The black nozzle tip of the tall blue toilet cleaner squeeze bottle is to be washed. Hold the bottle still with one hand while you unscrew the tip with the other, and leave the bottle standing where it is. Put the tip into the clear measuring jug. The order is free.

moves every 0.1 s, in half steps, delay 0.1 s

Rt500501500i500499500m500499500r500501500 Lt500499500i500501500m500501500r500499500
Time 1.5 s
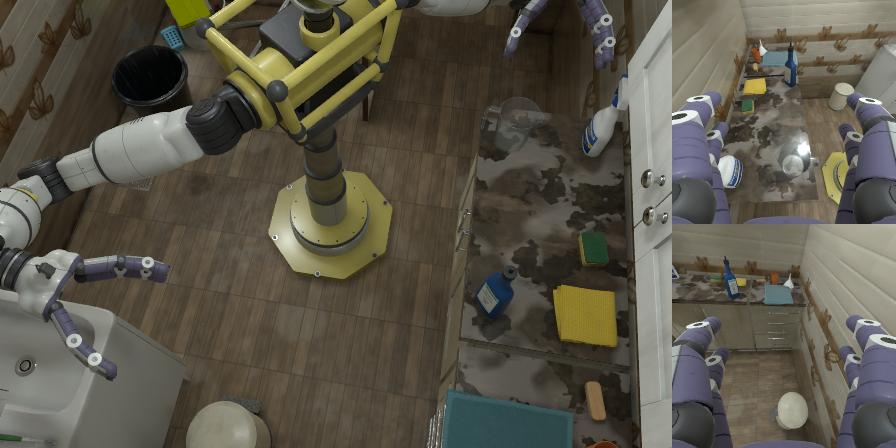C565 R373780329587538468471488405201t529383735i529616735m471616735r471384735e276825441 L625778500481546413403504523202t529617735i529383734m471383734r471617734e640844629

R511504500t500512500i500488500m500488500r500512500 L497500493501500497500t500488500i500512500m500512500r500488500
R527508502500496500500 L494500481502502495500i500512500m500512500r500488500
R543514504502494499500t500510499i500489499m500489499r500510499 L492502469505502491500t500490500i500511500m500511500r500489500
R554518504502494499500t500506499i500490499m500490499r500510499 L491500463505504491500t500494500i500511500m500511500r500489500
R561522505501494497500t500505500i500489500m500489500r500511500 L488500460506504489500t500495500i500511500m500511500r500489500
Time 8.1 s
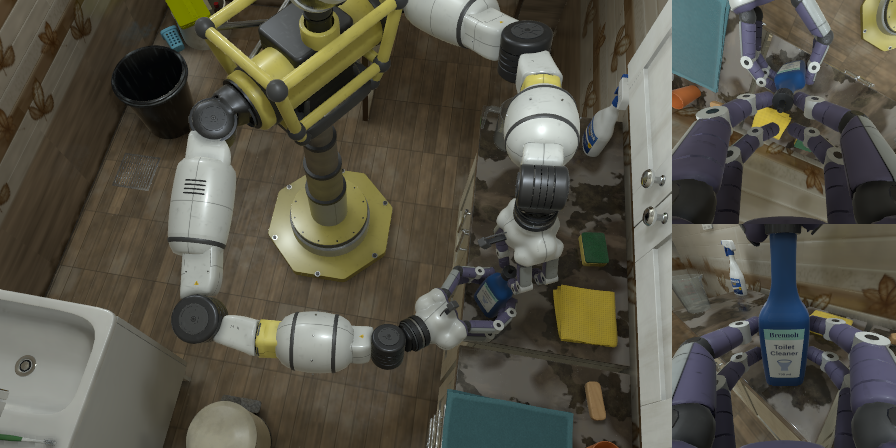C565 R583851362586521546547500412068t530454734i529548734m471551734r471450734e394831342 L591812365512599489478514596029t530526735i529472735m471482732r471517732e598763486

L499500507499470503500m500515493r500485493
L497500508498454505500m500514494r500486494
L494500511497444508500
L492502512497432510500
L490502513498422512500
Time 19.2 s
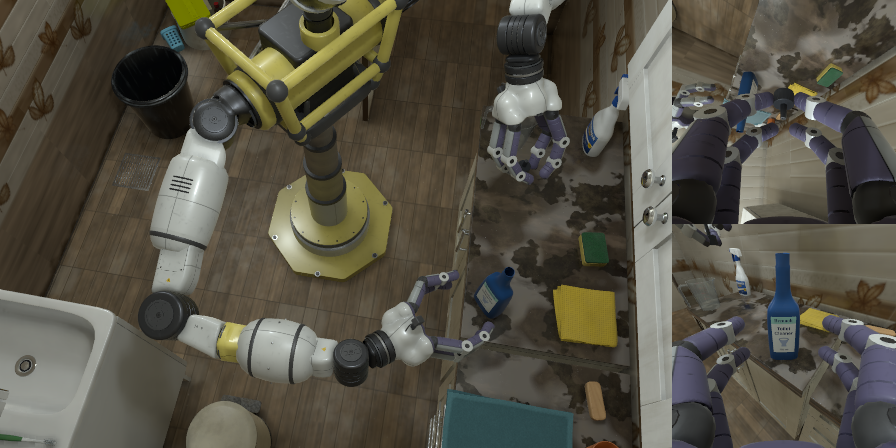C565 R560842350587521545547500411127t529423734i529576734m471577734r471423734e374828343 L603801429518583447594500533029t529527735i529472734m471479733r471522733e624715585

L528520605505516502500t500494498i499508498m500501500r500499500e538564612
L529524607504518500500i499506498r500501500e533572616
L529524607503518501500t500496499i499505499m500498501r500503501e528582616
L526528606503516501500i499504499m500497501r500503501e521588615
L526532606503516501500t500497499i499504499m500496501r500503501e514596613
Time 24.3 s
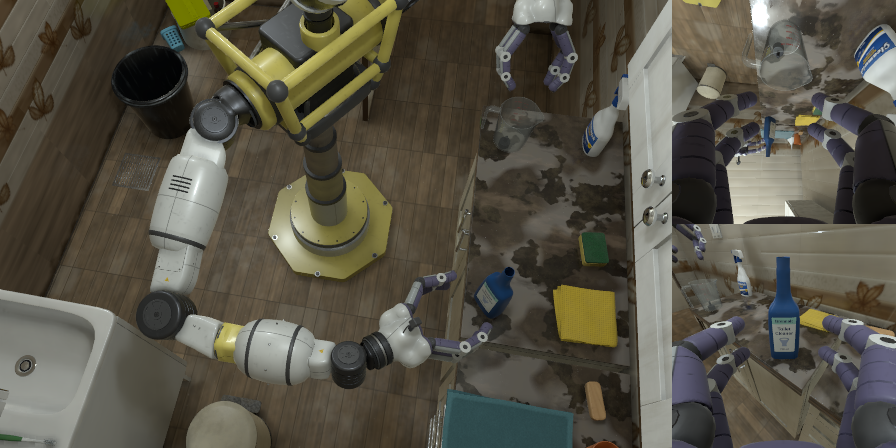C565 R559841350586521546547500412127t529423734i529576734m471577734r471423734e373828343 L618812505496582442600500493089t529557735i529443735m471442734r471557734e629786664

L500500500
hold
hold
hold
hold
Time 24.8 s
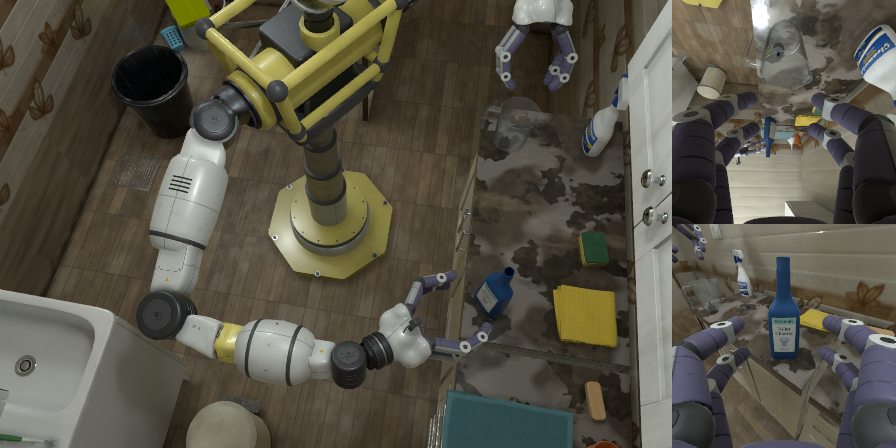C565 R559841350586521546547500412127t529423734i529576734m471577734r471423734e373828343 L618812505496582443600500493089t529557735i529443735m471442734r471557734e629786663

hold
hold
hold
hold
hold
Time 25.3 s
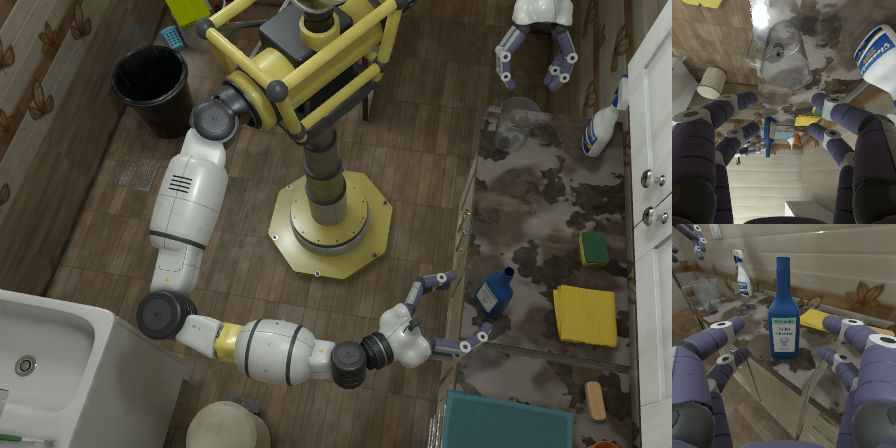C565 R559841350586521546547500412127t529423734i529576734m471577734r471423734e373828343 L618812505496582443600500493089t529557735i529443735m471442734r471557734e629786663

done
